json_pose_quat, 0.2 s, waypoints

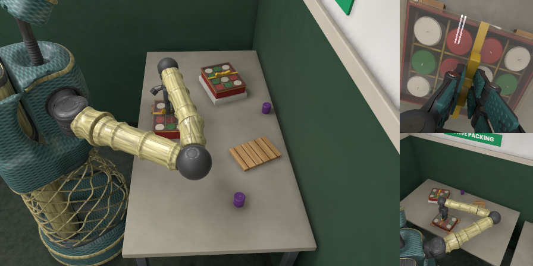R 481 -257 85, 1 0 -100, 57 82 0, 15. Base. Camera -128 -1256 1098, 43 56 -71, 79 -61 1
{"arm": {"position": [0.481, -0.257, 0.085], "rotation": [0.006, 0.298, 0.955, 0.000], "gripper": 0.015}, "base": [0.000, 0.000, 0.000]}

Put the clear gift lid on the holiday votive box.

{"arm": {"position": [0.481, -0.257, 0.081], "rotation": [0.006, 0.298, 0.955, 0.001], "gripper": 0.000}}
